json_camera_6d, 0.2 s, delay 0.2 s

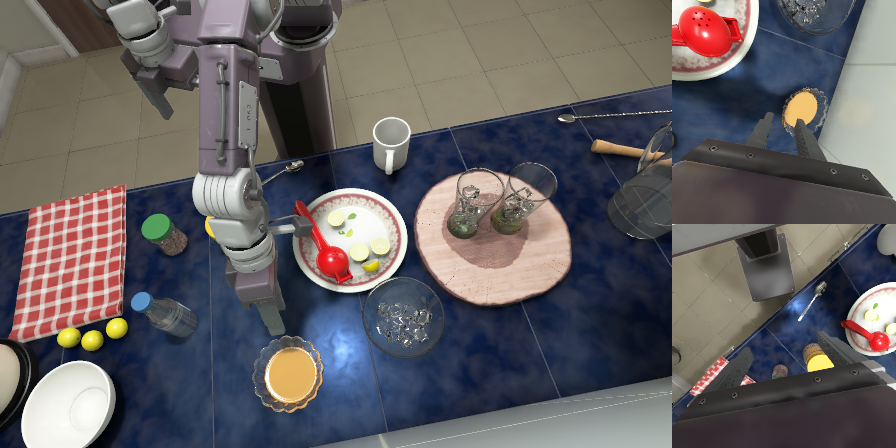R -269 -203 724, 8 45 89, 95 24 -21, 110. L -101 156 650, 13 75 65, 10 64 -76, 38. Camera 756, -9 -45 -89
{"right": {"position": [-0.269, -0.203, 0.724], "rotation": [0.304, -0.860, 0.409, 0.949, 0.236, -0.209], "gripper": 0.110}, "left": {"position": [-0.101, 0.156, 0.650], "rotation": [0.987, -0.163, -0.011, 0.097, 0.641, -0.761], "gripper": 0.038}}

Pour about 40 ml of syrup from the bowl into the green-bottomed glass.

{"right": {"position": [-0.269, -0.203, 0.724], "rotation": [0.304, -0.860, 0.410, 0.949, 0.235, -0.211], "gripper": 0.110}, "left": {"position": [-0.099, 0.168, 0.659], "rotation": [0.987, -0.163, -0.012, 0.097, 0.642, -0.761], "gripper": 0.038}}
